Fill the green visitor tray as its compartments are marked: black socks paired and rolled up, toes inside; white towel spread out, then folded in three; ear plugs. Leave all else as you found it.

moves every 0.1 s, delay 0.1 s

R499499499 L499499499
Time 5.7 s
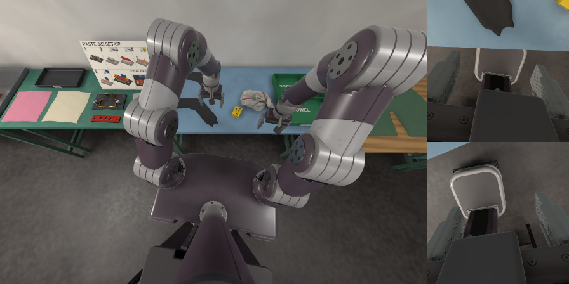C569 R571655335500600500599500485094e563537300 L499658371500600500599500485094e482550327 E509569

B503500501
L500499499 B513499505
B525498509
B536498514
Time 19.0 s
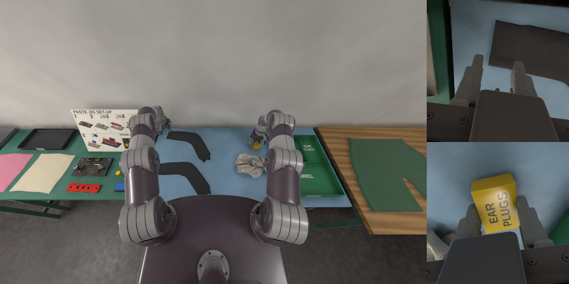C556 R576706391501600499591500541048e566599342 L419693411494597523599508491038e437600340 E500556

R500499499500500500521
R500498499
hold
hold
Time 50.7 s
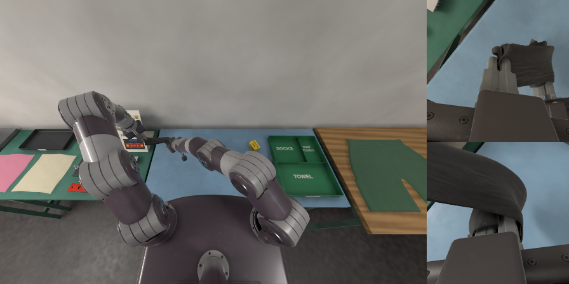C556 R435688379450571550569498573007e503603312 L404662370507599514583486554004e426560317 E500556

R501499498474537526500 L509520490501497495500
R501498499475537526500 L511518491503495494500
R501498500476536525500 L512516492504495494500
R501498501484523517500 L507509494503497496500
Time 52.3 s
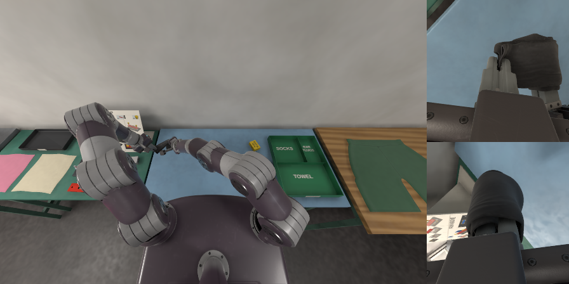C556 R434689379450571550551570450007e503604311 L413680365525594525570465562004e421569318 E500556

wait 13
Re498495504
Re501500502
Re501500502
R506495499502501502500 L505498493
R514489492506501506500 L516497482
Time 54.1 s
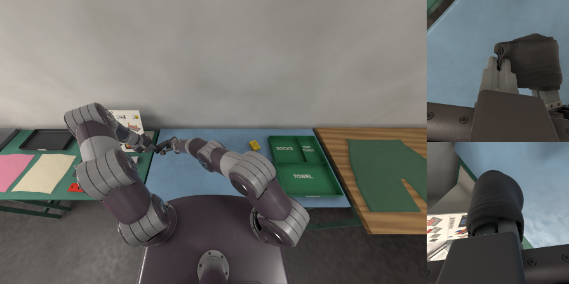C556 R435689378450571550551571451007e503604311 L414680365525594525570465562004e421569318 E500556

R520485485509500509500 L525496472
R523484482510500510500e503464499 L529497469e514488489
R522486483511500511500 L529500470
R515483473510496516500 L527503473
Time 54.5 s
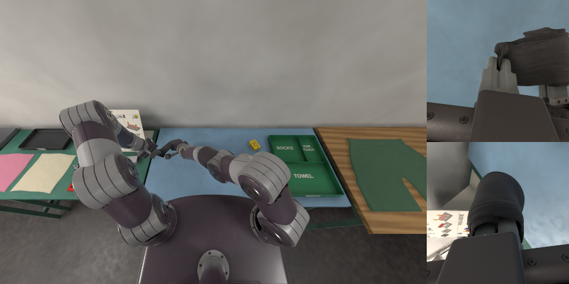C556 R443683375447559561543580459007e511606303 L424678356524593526570465562005e426564314 E500556

R517487474509497514500 L527505473498502501500
R520486481510499510500 L528503475
R521486481511500510500 L529503477
R521486482511500511500 L528503479
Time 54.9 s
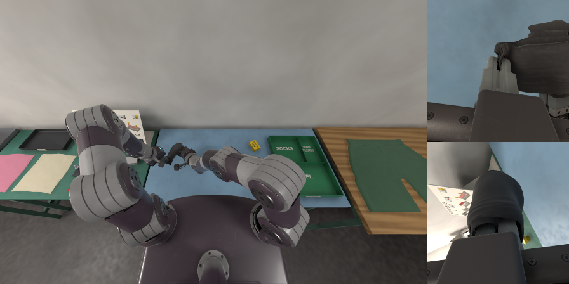C556 R451680363435540565529592472007e514597301 L436680345524594525571465562004e433562309 E500556

R517487485509500510500 L522503482499501500516
R508491493506500506500 L509502486
R502495498 L499501490499500500527
L495500493500500500500
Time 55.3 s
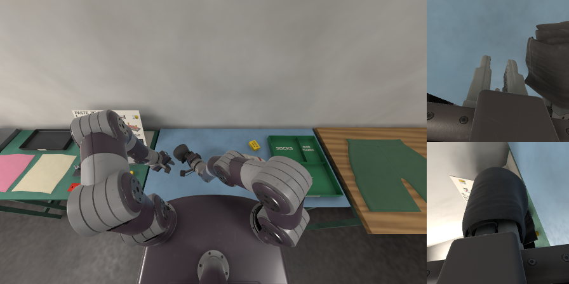C556 R456676358432526568519597482007e517598298 L442681339524594524571466561035e438562305 E500556

Re482488518 L494494493
L492480493499500501500
L492472497497500503514
L496473509494499506500
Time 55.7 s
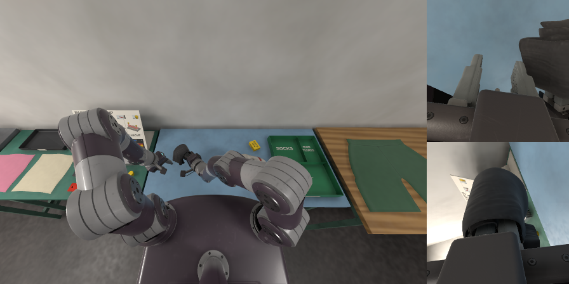C556 R456676358432526568519597482007e517598298 L439676337524594523571467562053e437558302 E500556

L501477522491497509513
L505480529490497509500
Re468484532 L508482531490497509514e508491517
L509484530490497509500
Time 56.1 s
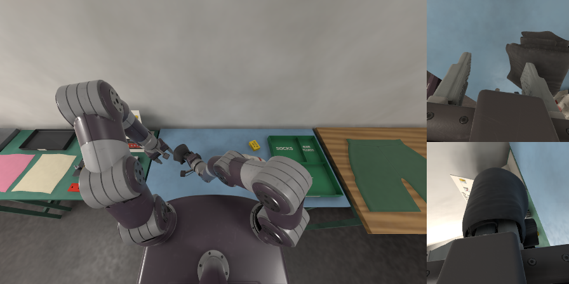C556 R456676358432526568519597482007e517598298 L439667345513598513572482567067e441547311 E500556

L510486529490497510513
L518495527494498507500
L524504524
L518505514
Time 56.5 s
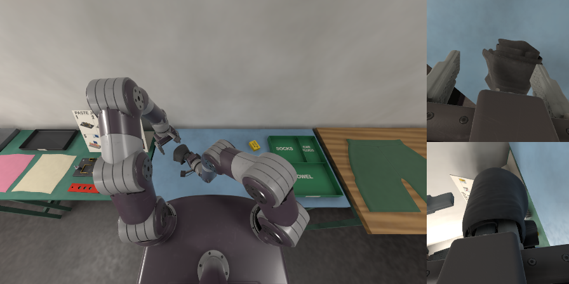C556 R456676358432526568519597482007e509594305 L445663359500600499570501571094e450549317 E500556

hold
hold
hold
L501499499
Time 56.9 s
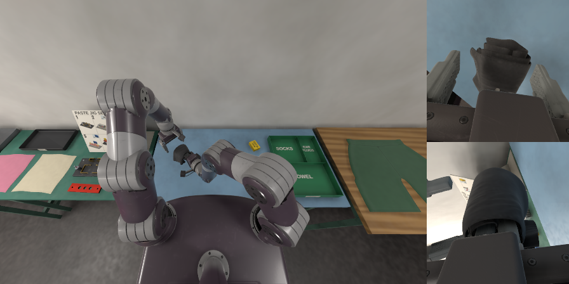C556 R456676358432526568519597482007e509595305 L448664361500600500570500571094e452551320 E500556

hold
hold
L501500500
hold
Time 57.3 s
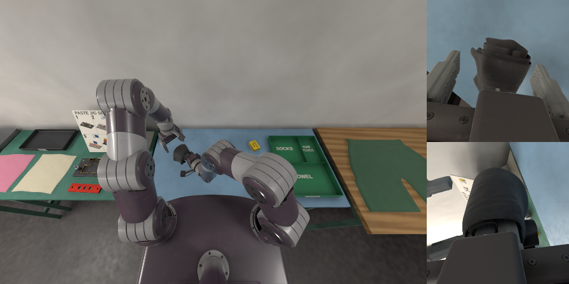C556 R456676358432526568519597482007e509595305 L448664362500600500570500571094e452551320 E500556

L501499499
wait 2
L506514495
L510529492
L509531493
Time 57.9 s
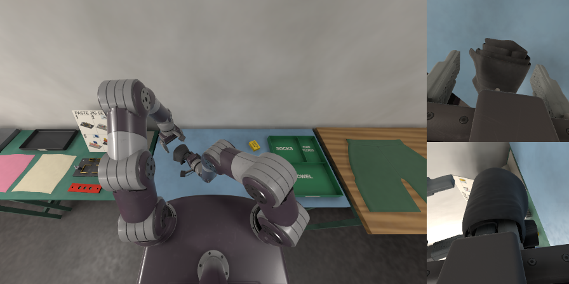C556 R456676358432526568519597482007e509595306 L449667361500600500570500571094e452553321 E500556

L506527497
L504524500
L504521501501500500477
L503513500
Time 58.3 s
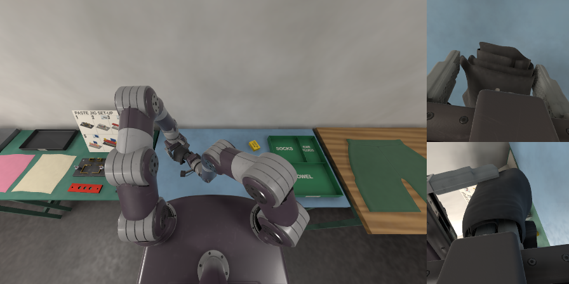C556 R456676358432526568519597482007e509595305 L451680360500600500570500571094e453561327 E500556

L502503501500500500490
L502499500500500500490
L502499500500500500490
L502499500500500500490
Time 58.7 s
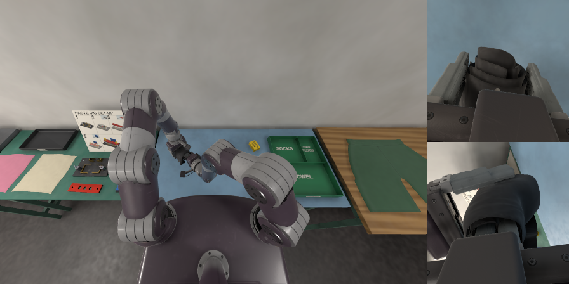C556 R456676358432526568519597482007e509595305 L452684361500600500570500571071e454564329 E500556

L502499500500500500490
L501499500500500500490
L501499499500500500490
L501499499500500500490
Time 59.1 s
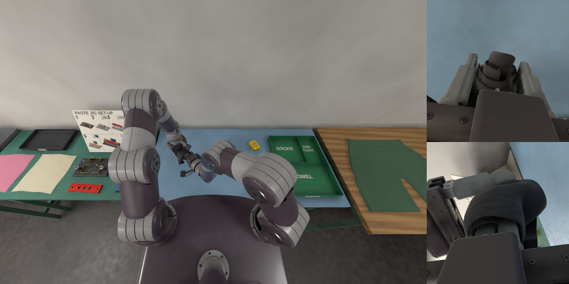C556 R456676358431526568519597482007e509595305 L453684361500600500570500571052e454564329 E500556

L501499499500500500490
L501498499500500500490
L501499498500500500490
L501499498500500501490
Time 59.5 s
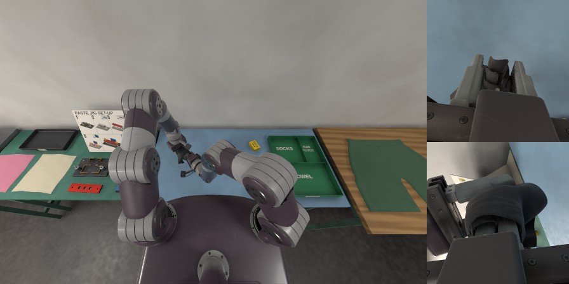C556 R456676358432526568519597482007e509594305 L453684362501600500570500571038e454564330 E500556

L502499497500501501490
L502499497500501500490
L502499496500500500490
L502499496500500500490
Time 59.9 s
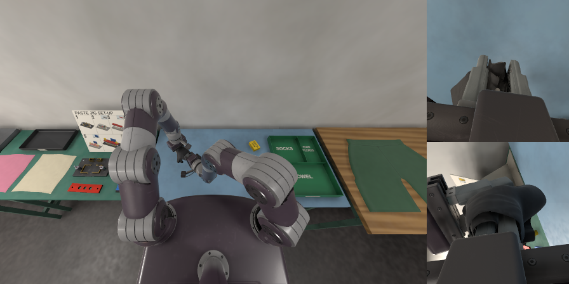C556 R457676357431526568519597482007e509594305 L452684362500600500571500571027e454564330 E500556

R498498502 L502500496500500500490
L502500496500500500490
L502499496499500500490
L502499496499500500490
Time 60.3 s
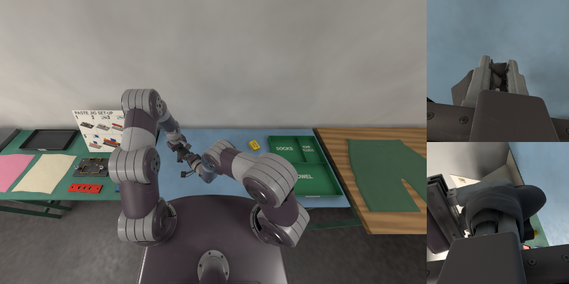C556 R457677357432526568519596482007e509594305 L452684362500600501570500571022e454564329 E500556

L502500496500500500490
hold
R498498502500500500509
R499498502
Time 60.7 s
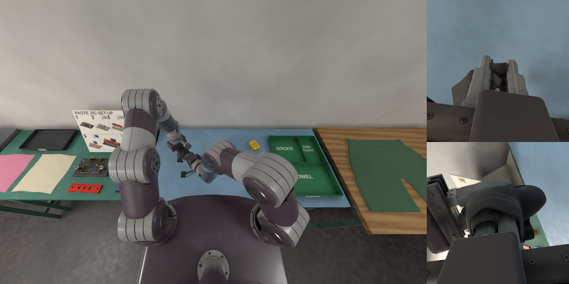C556 R457677357432526568519597482007e509594305 L452684362500600500570500571021e454564329 E500556

Re496500504 Le501501500
Re490498510 Le501500499
Re487497514 Le501500498
R498497502e486498514 Le501501498
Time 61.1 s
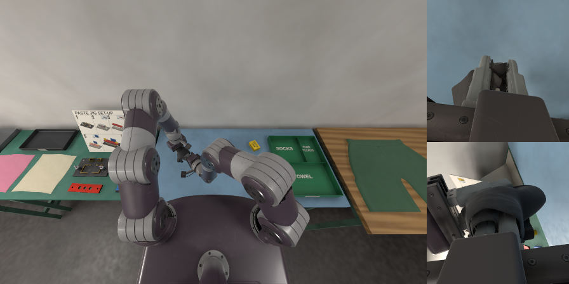C556 R457677357432527568520596482008e507594307 L452684362500600500570500571021e454564329 E500556

Re487499514
Re486500513
hold
Re487500515
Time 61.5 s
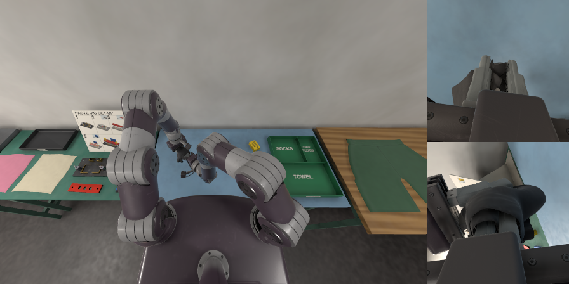C556 R457677357432527568520596482008e503593311 L452684362500600500570500571021e454565329 E500556

hold
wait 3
R498497502501500501510
R499497502501500501505
R499495502
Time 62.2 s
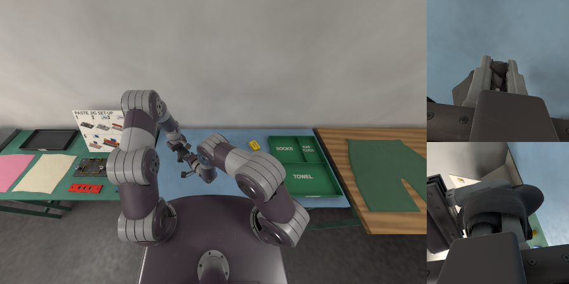C556 R457677357432527568520596482015e503593311 L452684362500600500570500571020e454565329 E500556

R504494497
R509493491
R512492488
R515492486
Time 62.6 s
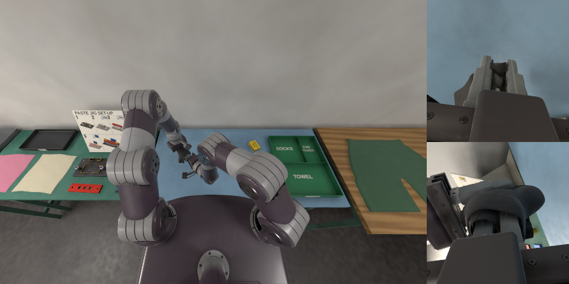C556 R459676355431526568519596482012e504592310 L453684361500600500570500571020e454564328 E500556

R517493484
R517493482
R519492480
R520492480
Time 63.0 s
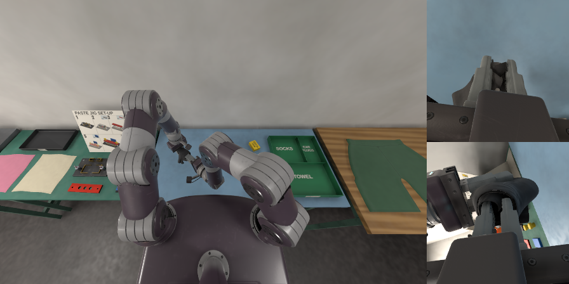C556 R466672348431526568519597482013e506589308 L453684361500600500570500571019e454565329 E500556

R521492479
R520492479
R513494487
hold
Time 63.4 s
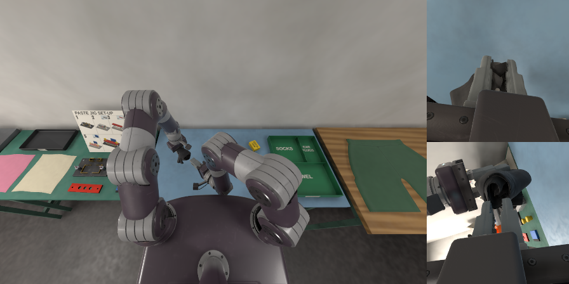C556 R474669340431526568519597482013e508586306 L453684361500600500570500571019e454565329 E500556

R501500499
Re480505518
Re480505518
Re480505518
Re480505518
Re480505518
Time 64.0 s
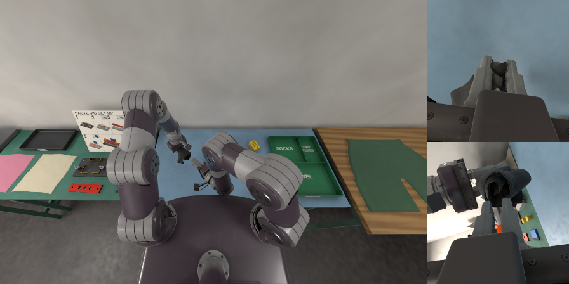C556 R475669339431526568519597482013e508586306 L453684361500600500570500571019e454565329 E500556

Re480504518
R501500498
R501501498
Re480506518
Re480505518
Re480504518
Re480504518
Re480504518
Re480504518
Re480504518
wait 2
R516499514504504495503
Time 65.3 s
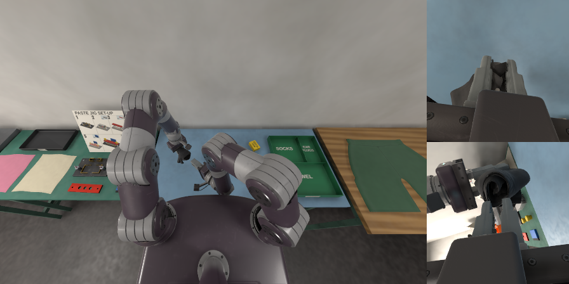C556 R475669339431526568519597482013e508587306 L453684361500600500570500571019e454565329 E500556

R532499529508508490505
R537500532508509488500
R537500529505509487500 L501499500500501500500
R536501524501508485500 L500497505501506501500
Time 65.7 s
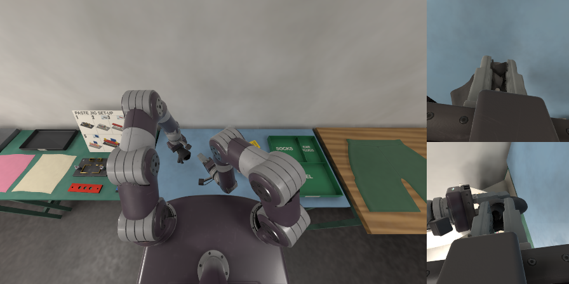C556 R485670349441527576529595489018e514586312 L453684361500600500570500571019e454565329 E500556

R535501521497508484504 L500495510502510501500
R535502519495507484500 L501495512503512501500
R536502518494506484500 L500495513503513501500
R538502517493506485500 L500495513503513501500
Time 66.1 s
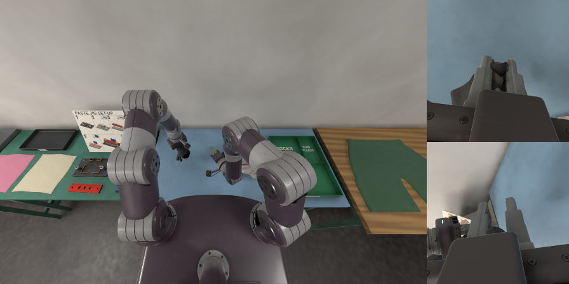C556 R501671360458541581549586483022e524578316 L453683365499600503579499562019e455565329 E500556

R539502515492506485504 L501495513503513501500
R540502513491505485500 L501494513503513501500
R542502511489504486500 L500494513503513501500
R544501509488504486500 L500495513503512501500
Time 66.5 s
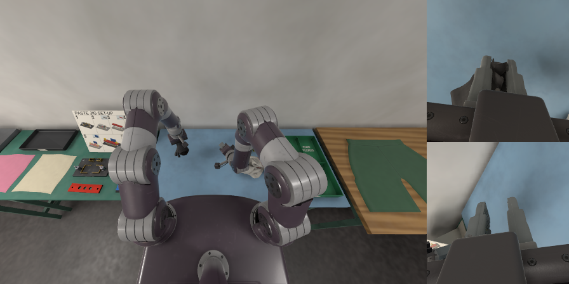C556 R518672367475558578565569469026e534569318 L452681372499600507589498545019e455565329 E500556

R545501508488504487504 L501495513503512501500
R545501505487503488500 L501495513503513501500
R547501503486502488503 L500495513503513501500
R549502501485502490500 L500495513503513501500
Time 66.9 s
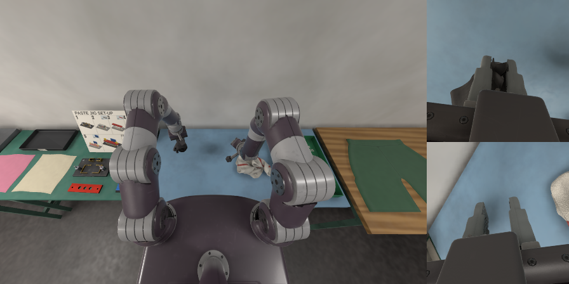C556 R538673371492574566575549455030e544562318 L452679378499599511596498527019e455565330 E500556

R550502499485502491500 L500494513503513502500
R551501496484501492500 L500494513503513502500
R549500493483500494505 L501495512503512501500
R541500492486500496500 L500497507502508500490
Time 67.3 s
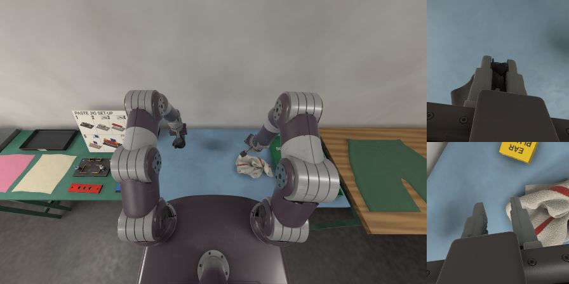C556 R560674371504588548579526445033e555558318 L452677384499599516600500507019e454566331 E500556

R532499493490500498500e518498506 L500498501e499501500
R528500492491500499500e510498505 Le500500501
R527500492490499499500
R524500493489495500500
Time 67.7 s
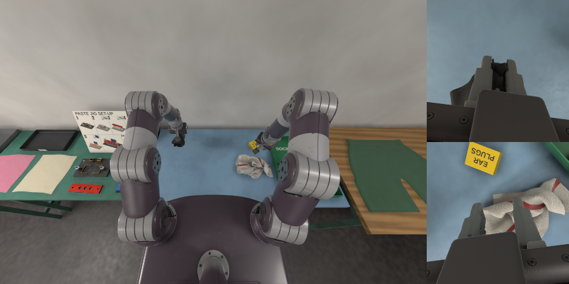C556 R575675368507595531580513442038e563558320 L452677386500598517600500501018e454567331 E500556

R518499494489493501503
R508499496493496500500
R502499498
hold
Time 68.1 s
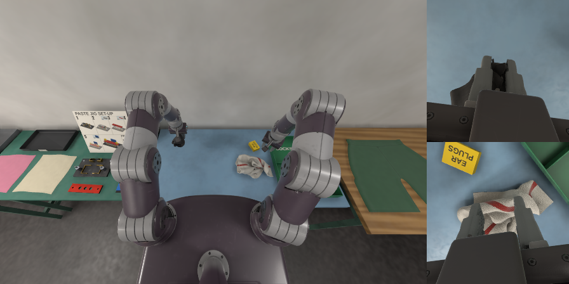C556 R582676366505598517584505446041e568559320 L452677386500599517600500501018e454567331 E500556

R499499499500500500500 L499499499
hold
hold
hold
hold
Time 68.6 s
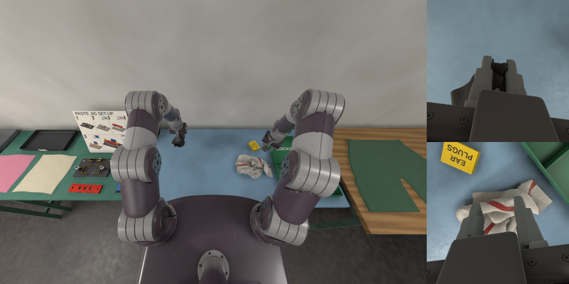C556 R582676366505598517584505446041e568559321 L452677386500599517600500501018e454567331 E500556

R499498499 L499499498
R498498499 L498499498
hold
hold
hold
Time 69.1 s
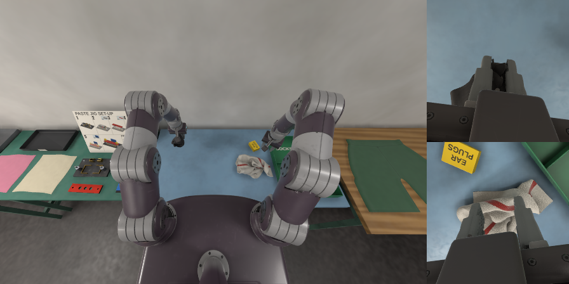C556 R582675366505598517584505446041e568559320 L452677386500599517600500501018e454567331 E500556

hold
B500496500
B500489500
B500480500
B500471500
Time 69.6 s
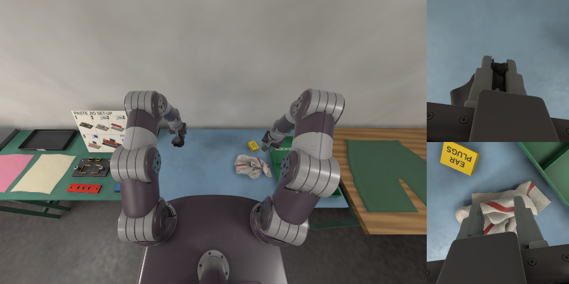C556 R583675366506598517584504446041e569559320 L453677386500599517600499501018e455567331 E500556

B500462500
B500454501
B501448501
B501444500
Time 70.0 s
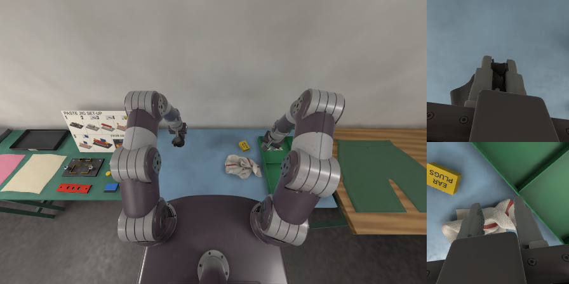C556 R582675366506598517584504446041e566559320 L452677386500599517600500501018e452567331 E500556

B500439500
B500435501
B500432501
B500433500
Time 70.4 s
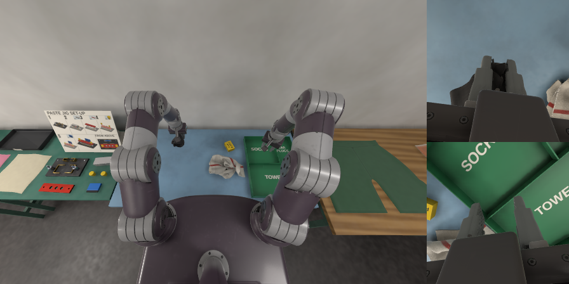C556 R582675366506598517584504446041e565559320 L452677386500599517600500501018e451567331 E500556

B500433500
B501434500
B501438500
B500442500
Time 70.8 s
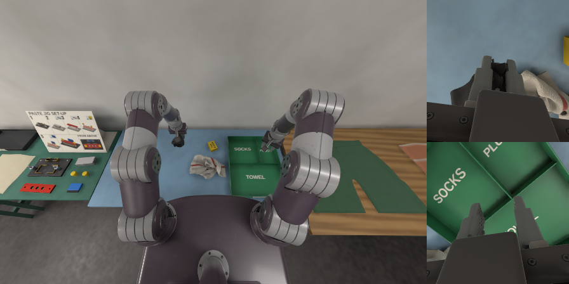C556 R582675366505598517584505446041e564559321 L452677386500598517600500501018e450567331 E500556

B500447501
B500454501
B500462500
B500469500
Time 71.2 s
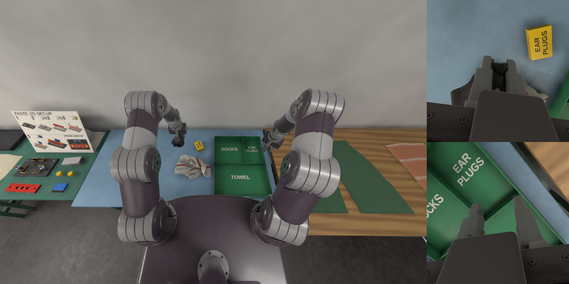C556 R581676366505598517584505446041e564559321 L451677386500599517600500501018e450567331 E500556

B500478500
B500487500
hold
hold
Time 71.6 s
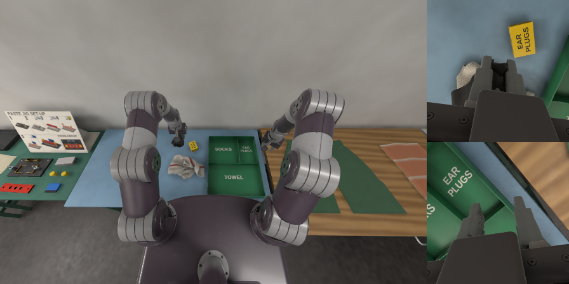C556 R581676366505598517584505446041e566559320 L451677386500599517600500501018e452567331 E500556

B500500500
hold
hold
hold
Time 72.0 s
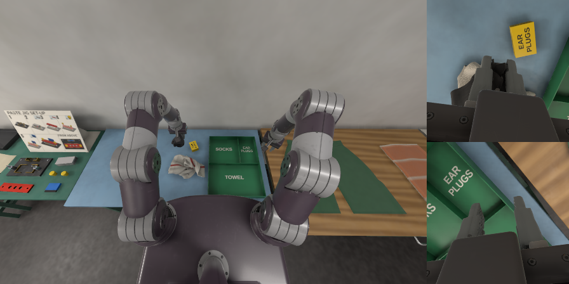C556 R582675366506598517584504446041e568559320 L452677386500599517600500501018e454567331 E500556

hold
L521501497500503500500
L544502494501505500500
L554502493501506500500
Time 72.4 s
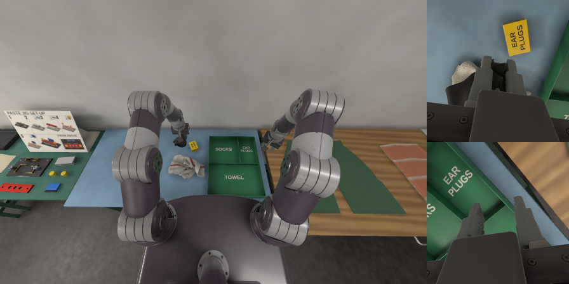C556 R582675366506598517584504446041e568559320 L459678385500599517600500499018e456567331 E500556

L554502493501506499500
L553503493501506499500
L552503494501507499500
L552503494501507499500
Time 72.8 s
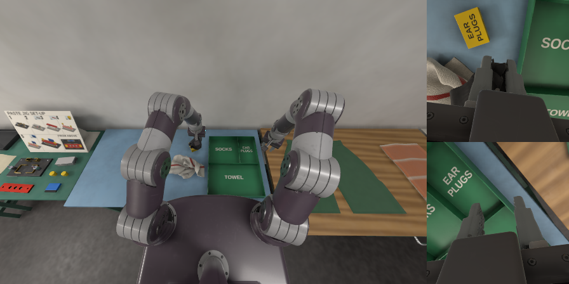C556 R582675366505598517584505446041e567559321 L482679383501598519600501490018e469568330 E500556

L552503493501506499500
L552502493501506499500
L552503493500506499500
L552504495500506499500
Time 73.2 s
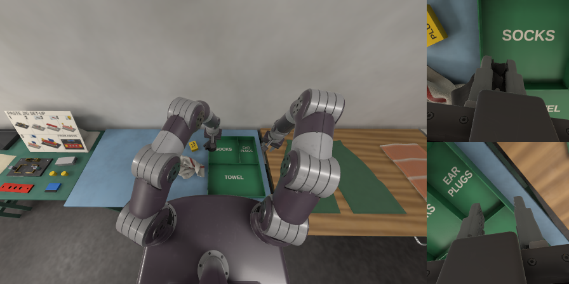C556 R582675366505598517584505446041e567559321 L505681381503598520598501482018e483571327 E500556

L549507496501506499500
L545515499501505499500
L539522502501504498500
L533531506
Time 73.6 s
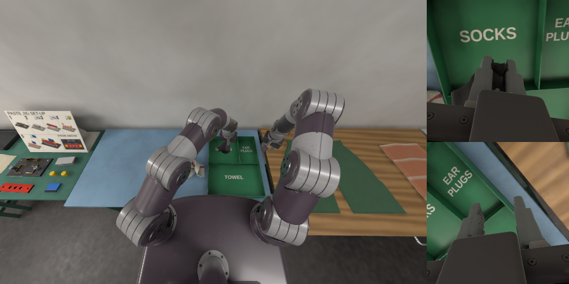C556 R582675366505598517584505446041e567559321 L526686380504598520597501475018e495580326 E500556

L526536509
L512534508
L498528506
L487521506
